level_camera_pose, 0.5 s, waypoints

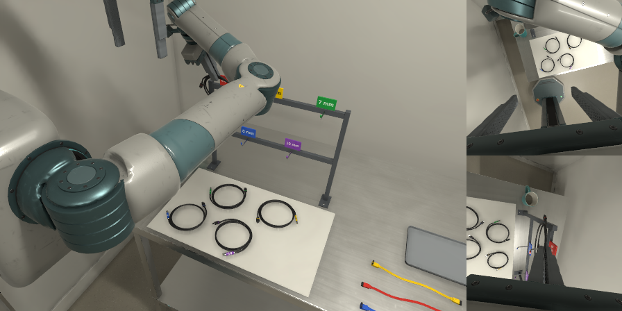R -61 473 1028, 29 89 35, 40 -45 80, 5. L -222 279 768, 0 100 0, 85 0 -53, 128. Camera 917, 0 62 78, 100 0 0
R485618507529589535540455580005 L444570442500600500585500447128

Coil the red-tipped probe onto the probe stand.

R486630509530589536539455580000 L444569442500600500585500447128
